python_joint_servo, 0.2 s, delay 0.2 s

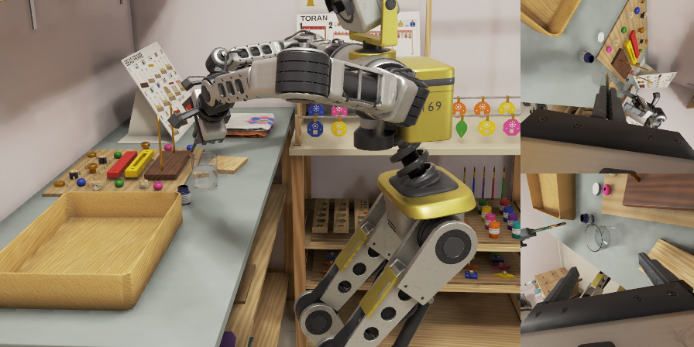R joints 86 89 -87 113 -54 66 7, 374 -280 130, 13 66 -74, 20 -75 -64, 107. L joints 113 39 -113 114 -66 26 78, 433 -17 182, 20 -74 -64, 16 -62 77, 5. Torso joints 317. Base. Camera 506 1539 591, -13 -94 -31, -99 14 -4
right.servo_j([1.502, 1.551, -1.524, 1.979, -0.935, 1.148, 0.128])
right.gripper.move(0.107)
left.servo_j([1.981, 0.674, -1.967, 1.984, -1.160, 0.462, 1.361])
left.gripper.move(0.005)
torso.move(0.317)
base.move(0.000, 0.000, 0.000)

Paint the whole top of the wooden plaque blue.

right.servo_j([1.449, 1.665, -1.563, 1.963, -0.892, 1.104, -0.339])
left.servo_j([1.982, 0.674, -1.968, 1.985, -1.161, 0.462, 1.362])
left.gripper.move(0.000)
